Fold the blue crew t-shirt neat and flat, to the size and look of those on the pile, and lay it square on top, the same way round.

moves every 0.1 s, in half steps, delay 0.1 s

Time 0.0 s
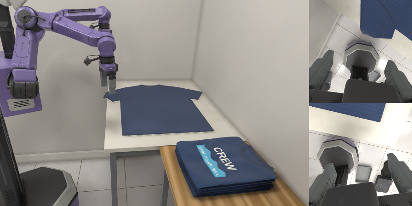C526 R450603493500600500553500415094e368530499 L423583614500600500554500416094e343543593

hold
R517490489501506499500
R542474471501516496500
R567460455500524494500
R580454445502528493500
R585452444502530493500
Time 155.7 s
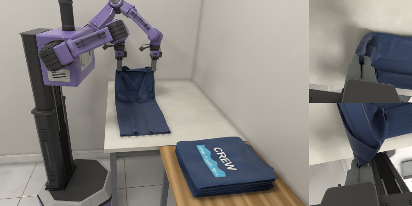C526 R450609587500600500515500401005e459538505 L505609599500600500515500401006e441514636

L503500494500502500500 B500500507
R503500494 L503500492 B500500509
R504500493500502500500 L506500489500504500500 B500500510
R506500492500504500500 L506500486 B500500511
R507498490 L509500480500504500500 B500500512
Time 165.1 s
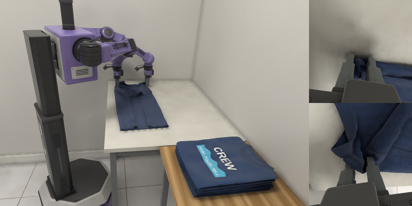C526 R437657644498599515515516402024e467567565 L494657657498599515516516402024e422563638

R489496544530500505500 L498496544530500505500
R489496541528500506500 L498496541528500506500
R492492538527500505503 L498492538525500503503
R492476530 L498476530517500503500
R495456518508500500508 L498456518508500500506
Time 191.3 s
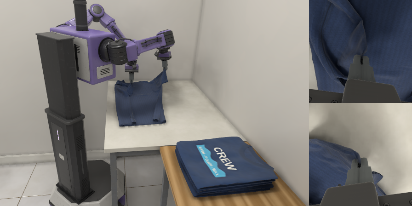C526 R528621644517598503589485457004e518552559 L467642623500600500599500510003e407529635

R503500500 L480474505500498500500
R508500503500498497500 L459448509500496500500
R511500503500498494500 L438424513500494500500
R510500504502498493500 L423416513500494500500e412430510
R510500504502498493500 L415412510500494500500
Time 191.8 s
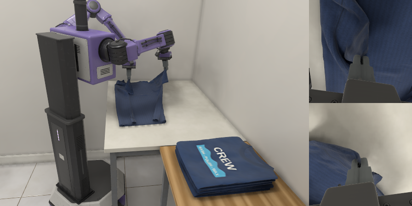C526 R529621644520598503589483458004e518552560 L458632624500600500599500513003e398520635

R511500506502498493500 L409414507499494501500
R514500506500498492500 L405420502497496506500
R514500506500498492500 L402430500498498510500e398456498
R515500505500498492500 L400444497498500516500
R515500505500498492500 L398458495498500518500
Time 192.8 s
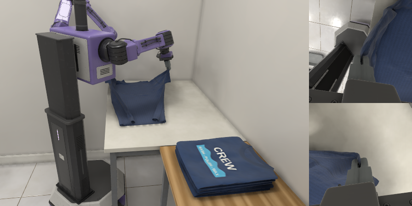C526 R535622646531595505588473460004e517553561 L419614623482598497597518515003e366505634

R514500506502498493500 L411532486497500525500
R514500506502498493500 L420532489495500524500
R513500504502498493500 L428532489497500523500
R513500504500498494500 L442528492497500517500
R510500504500498494500 L453524492497500514500e514508509
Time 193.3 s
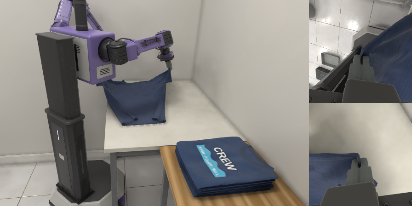C526 R538622647535593506587470461004e517553562 L402621621467594495593534514003e366506635

L472516497e508508509
R503500500500500497500 L486508497500500506500e506506506
Le503502500
R501500499
hold
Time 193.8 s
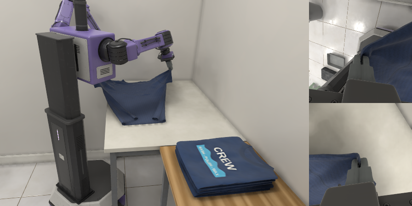C526 R539622648537593506587468461004e516553562 L399623620463593494592538514003e367507635

hold
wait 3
R496506499500500503500 L507496502500500497500
R490512498498500507500 L517492503
R484518498498500510500 L535484505502500490500
R482520498497500511500 L552478508502500487500
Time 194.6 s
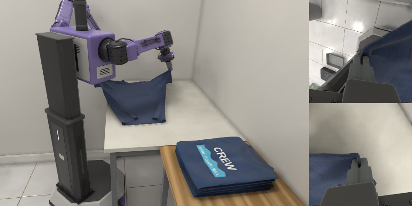C526 R538623648534594505587470461004e516554563 L401622620465593495592536514003e367507635

R480524497498500513500 L566472511503500480500
R480524497498500513500 L576470513503500477500e492498500
R480524497498500513500 L582470516505500476500e494500503
R480522497498500513500 L586472517503500477500
R482522498498500513500 L587474519503498477500
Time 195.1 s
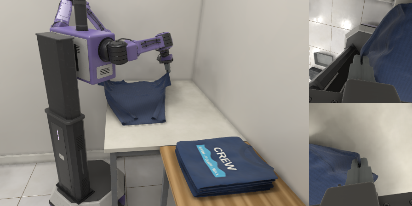C526 R534628647526597504590478462004e516556563 L416616623479598497597521515003e366506635

R484520498498498513500 L589478517502500476500
R490514498 L587486516503500477500
L586494514503500477500e527510508
L582508516503500480500e537514509
L579524516503500480500e545520512
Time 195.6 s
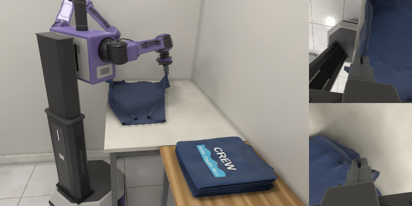C526 R532631647520598504591483462004e517558563 L434614627494600499599506515003e372508636

L577546517e565530513
L578564514e580540514
L578574514e592550515
L578578514e590556513
L576580516e588562510
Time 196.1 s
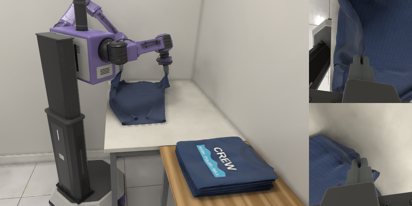C526 R532631647520598503591482462004e517558563 L450625630499600500599501515003e388516638

L575580514e582568507
L572576514e573568504
L569572511e566568500
L565566513e559568498
L561564511e552566497
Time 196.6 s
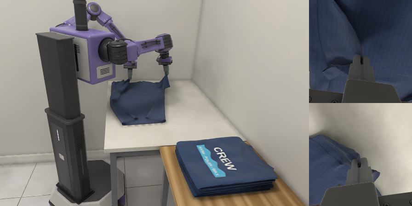C526 R532631647520598503591482462004e517558563 L465641633499600500599501515003e403530639

L555558511e547562494
L549554508e540560495
L544546508
L539540506
L532532505
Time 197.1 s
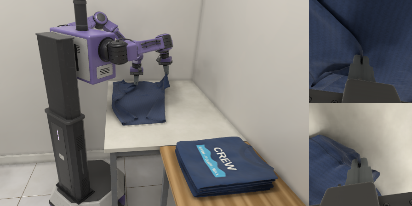C526 R532631647520598503591482462004e517558563 L476652635499600500599501515003e412543638

L525526503
L514516503
L507508502
hold
hold
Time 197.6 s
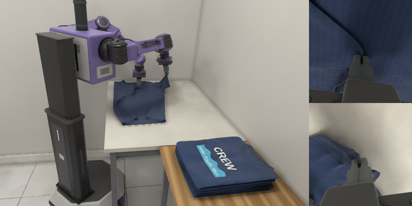C526 R532631647520598503591482462004e517558563 L479655635499600500599501515003e414547637

hold
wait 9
L503502500500500497510
L507504502501500496513
L510504502501500496500
L511504503500500494510
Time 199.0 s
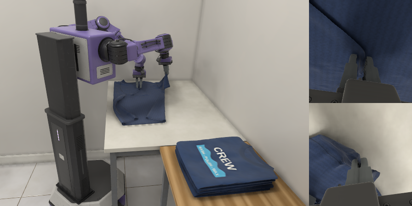C526 R532631647520598503591482462004e517558563 L480656635501600500599499515016e414547637

L514502503500500494500
L517502503502500493510
L520502503502500493500
L523502503502500490504
L528502503502500487500
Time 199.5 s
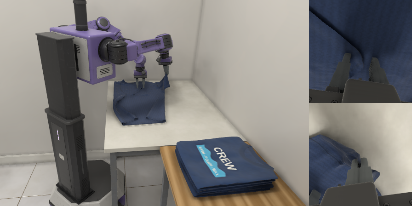C526 R532631647520598503591482462004e517558563 L484656636506600501599494515040e415548637

L535500505502500484500
L541500505503500483500
L545498507503500483500
L545492507503500483500
L542484506502500482500
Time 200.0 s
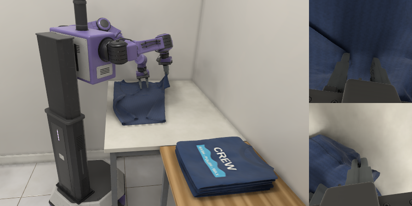C526 R532631647520598503591482462004e517558563 L492656637517599503597483515040e416550636

L537468506502500484500e494490503
L527450505502500487500e489476505
L499430499500500500500e482454504
L468418489498500513500e476440504
L441428482498502518500e467434506
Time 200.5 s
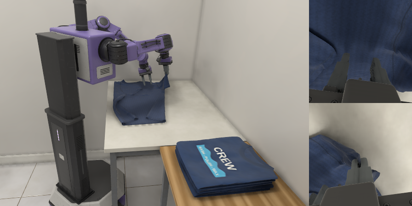C526 R532631647520598503591482462004e517558563 L495646637522598503596478515040e414544636

L424448479498504518500
L413466476497504517500
L406474477497504514500
L401474475497506514500
L397472474498506516500e447446509
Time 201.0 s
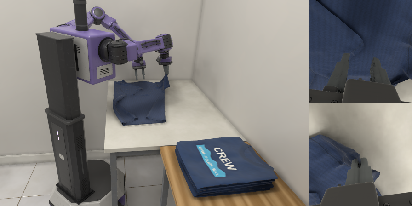C526 R532631647520598503591482462004e517558563 L478637633511599501599488513040e406531638

L393470472497506517500e445448509
L387468472495506518500e440450507
L383468471495506518500e439448503
L378466471497508520500e434450500
L376466469497508520500e432452499
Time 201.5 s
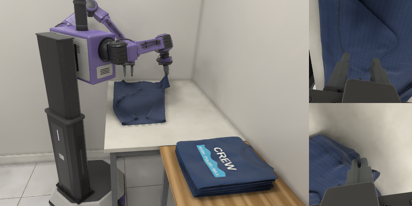C526 R532631647520598503591482462004e517558563 L456630627500600499600500508040e393520638

L376466469497508520500e429454496
L379466469495506518500e429458496
L382466469497506517500e428462494
L386468471497506517500
L390470472497506517500
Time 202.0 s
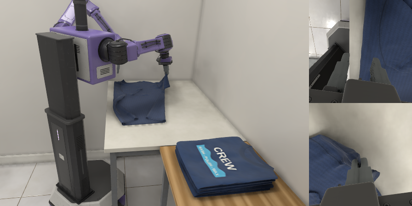C526 R532631647520598503591482462004e517558563 L431623621489599498599511503040e378511637

L396470475497506517500
L401472475497506517500e434478489
L406472477498506516500e434482489
L413476479497506514500
L438482485
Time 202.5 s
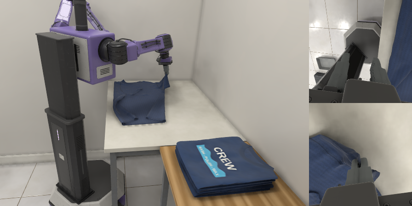C526 R532631647520598503591482462004e517558563 L411617616479598497598521498040e364506635

L466492491498502507500
L487498496
hold
hold
hold
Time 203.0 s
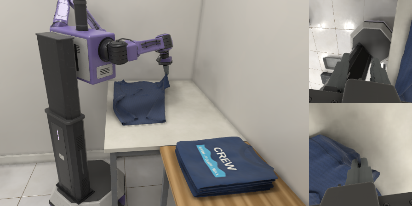C526 R532631647520598503591482462004e517558563 L407616615476597496597524497040e362505634

hold
hold
hold
hold
R490490498497494503500
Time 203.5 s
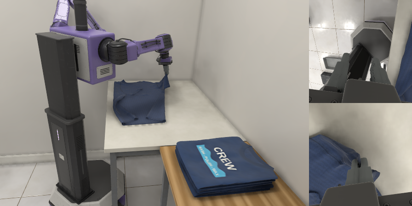C526 R532631647520598503591482462004e517558563 L407616615476597496597524497040e362505634

R479480495496488507500 L497498500
R459462492496478510500e509488489
R446452488494472511500
R432442487493464513500
R424442484493460515500
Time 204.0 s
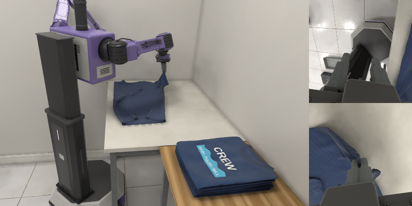C526 R524624645514599503596487477004e518555561 L407616615476597496597524497040e361505634

R417446483491458517500
R413450481493458518500e504486490
R411462480494456517500
R411474480495454515500
R413498479496456510500
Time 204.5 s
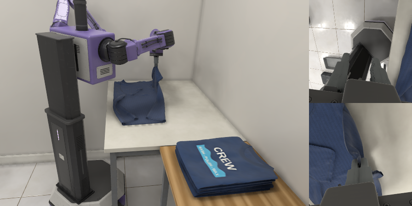C526 R506615641502600501600498508004e519551559 L407616615476597496597524497040e361505634

R414520480497458506500
R417548480499462501500
R421564482500464500500e500532508
R424574482500466500500e497540514
R424578484500468500500e494546517
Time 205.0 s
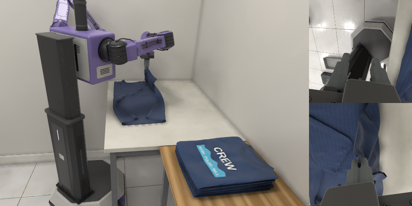C526 R489623638501600500594500535003e519555560 L407616615476597496597524497040e361505634

R424576484501470501500
R425574486501474501500
R430570484500476500500
R434568486500476500500
R437564486500478500500e480538525
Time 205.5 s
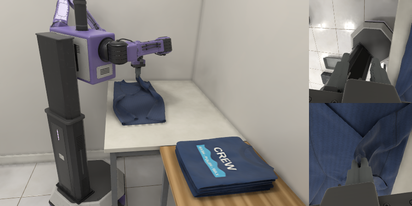C526 R474639634500600500585500552003e516562565 L407616615476597496597524497040e361505634

R438560487500480500500e480540522
R444556488500482500500
R448550492500484500500
R456546492501488501500
R463538494501492501500
